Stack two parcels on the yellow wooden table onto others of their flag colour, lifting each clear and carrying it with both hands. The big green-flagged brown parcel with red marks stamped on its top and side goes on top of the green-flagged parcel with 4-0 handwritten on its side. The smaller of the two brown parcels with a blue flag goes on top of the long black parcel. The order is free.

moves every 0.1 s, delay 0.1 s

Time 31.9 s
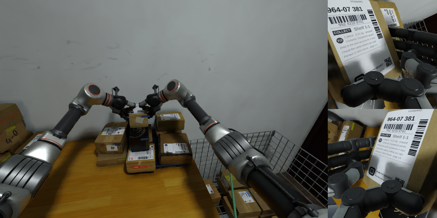C527 R467584414421556526560561552036t500525598i523578645m500579645r477578645e554581333 L463584414568555548572438469037t500476598i523422645m500422645r477422645e408581310

R509501501t500499499 L491500499
R511499501 L488500498
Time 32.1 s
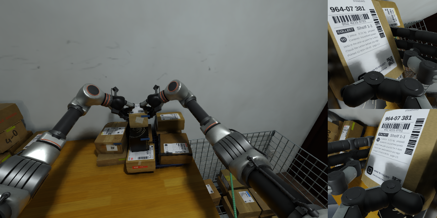C527 R469585414420555525559562552033t500525598i523575646m500575646r477575646e556581333 L462584413569555548572438469033t500476598i523425646m500425647r477425646e407582309

R511499501 L488500498
L493500499
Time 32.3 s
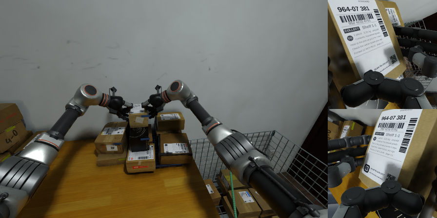C527 R471585415420555525559562552033t500524598i523574646m500574647r477574646e558582333 L459584413569555548571437469032t500476597i523426646m500426647r477426647e405582308

L498500500
Rt500500501 Lt500500501
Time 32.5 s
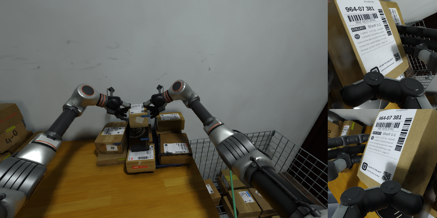C527 R472585415420555524559563552033t500524597i523574646m500574647r477574646e558582333 L458584413569555548571437469032t500476597i523426646m500426647r477426647e405582308

R501495498 L501495498
R502487495 L501487494
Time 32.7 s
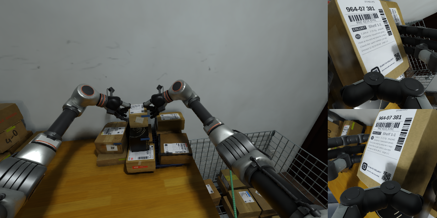C527 R472585415420555524558563552033t500524598i523574646m500574647r477574646e558582333 L458584413569555548571437469032t500476597i523426646m500426647r477426647e405582308

R504477490 L501477489
R505468486500501499500 L502469485500499501500
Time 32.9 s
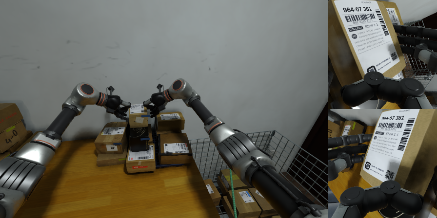C527 R473581413420555524559563551033t500524598i523574646m500574647r477574647e560581333 L458581411569555548571437469032t500476598i523426646m500426647r477426647e403581308

R506465479501502496500 L502466479500497504500
R508466473501505493500 L502467472499496507500
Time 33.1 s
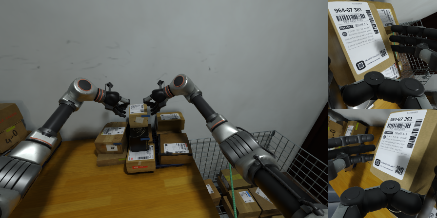C527 R474573410421556526560562551033t500524598i523574646m500574647r477574647e563578334 L459573407567555549573438470032t500476598i523426646m500426647r477426647e399578307

R516476471501506491500 L494475468498494509500
R528487474501506490500 L481486467498494510500
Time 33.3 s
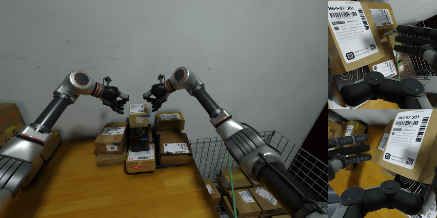C527 R476567404426560530566557549033t500524598i523574647m500574647r477574647e569576334 L459567401562560551577443473032t500476598i523426646m500426647r477426647e394576305

R533496479501506490500 L475496471498495509500
R531500485501505491500e524499497 L475501476498495508500
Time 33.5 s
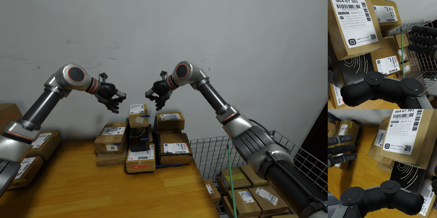C527 R483565399432565535572552546033t500524598i523574647m500574647r477574647e576575334 L453565394555564554583449478032t500476598i523426646m500426647r477426647e388575302

R525502489500503493500 L479502482498496507500
R519502492500502495500 L484501487498497505500
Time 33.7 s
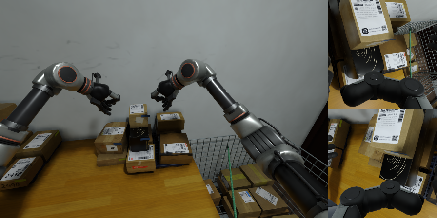C527 R490565395437568538577547544033t500524598i523574647m500574647r477574647e580575333 L448565389549568555586453482032t500476598i523426646m500426647r477426647e383574299

R512502496500502497500 L491501492499499503500
R505501499
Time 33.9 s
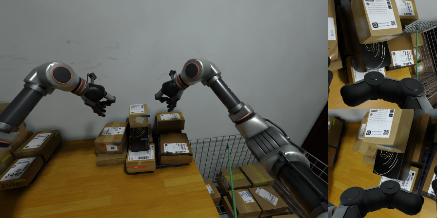C527 R494565394440570539579544543033t500524598i523574647m500574647r477574647e582575333 L445565386545570555588456484032t500476598i523426646m500426647r477426647e381574298

hold
hold
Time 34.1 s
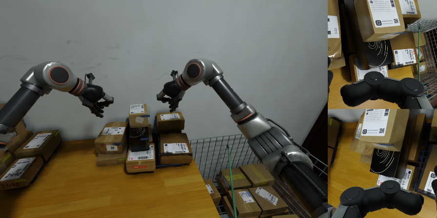C527 R494565394440570539579544542033t500524598i523574647m500574647r477574647e582575333 L445565386545570555588456484032t500476598i523426646m500426647r477426647e381574298

R500500499t500499504i500496501m500496501r500496501 L500499499t500501504i500504501m500504501r500504501
R502497493t500472536i500474501m500471500r500474501 L500497493t500528536i500526501m500529500r500526501
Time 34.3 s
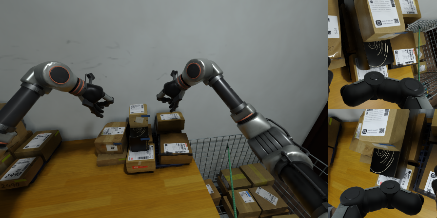C527 R494565394441570539579544542032t500524598i523574647m500574647r477574647e583575333 L445565386545570555588456484032t500476598i523426647m500426647r477426647e381573298

R504495486t500431546i500480500m500477499r500480500 L500495486t500570547i500520501m500523500r500520501e496502497
R506494481t500429540i500492499m500489498r500492499 L500494480t500571541i500508499m500511498r500508499e494503495
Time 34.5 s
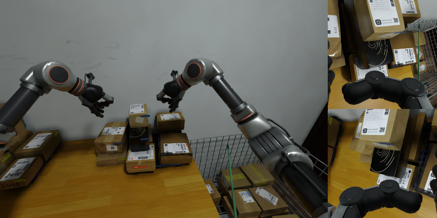C527 R494565392440570539579544542027t500522605i523567648m500567648r477567648e583575332 L445565385545570555588456484027t500478605i523433648m500433648r477433648e381573297

R506493480t500435520i500506498m500509498r500506498 L500493478t500565520i500494498m500491498r500494498
R505494483t500455503i500513499m500516499r500513499 L501494482t500548502i500487499m500485499r500487499
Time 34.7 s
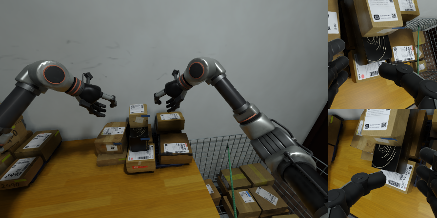C527 R496564388441570539579544542052t500482642i523554647m500551647r477554647e585575332 L445563381545570555588456484052t500518643i523446648m500449647r477446648e379574296

R504496487t500465498i500511500m500516500r500511500 L500496488t500536497i500489500m500482500r500486500
R502498494t500474498i500513500m500510501r500513500 L500498494t500524499i500487500m500489501r500491501
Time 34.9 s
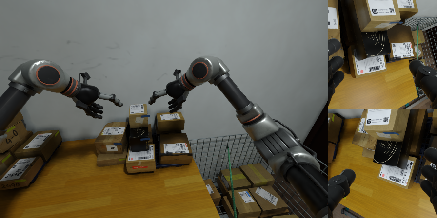C527 R497562385441570540580544542092t500450647i523561647m500560647r477561647e587576332 L445562376545570555588456484092t500550647i523439647m500440647r477439647e378574295

Ri500509500m500506501r500509500 Lm500493500r500492500
Rt500492499m500505500 Lm500497500
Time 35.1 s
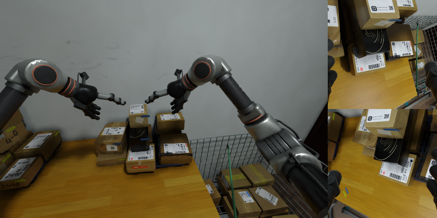C527 R497562383441570539579544542123t500430646i523571647m500570647r477571647e588575331 L445562375545570555588456484125t500571646i523429647m500429647r477430647e377574295

Lt500504499
Lt500502499
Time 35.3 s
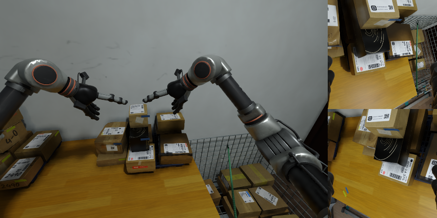C527 R497562383440570539579544542126t500425645i523574647m500573647r477574647e588575331 L445562375545570555588456484126t500574646i523426647m500427647r477426647e377574295

hold
hold
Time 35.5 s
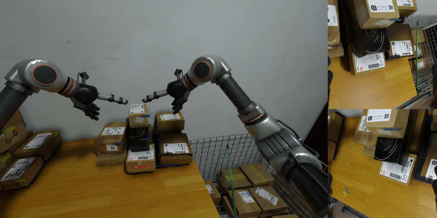C527 R497562383440570539579544542126t500425645i523574647m500574647r477574647e588575331 L445562375545570555588456484126t500575646i523426647m500426647r477426647e377574295

hold
hold
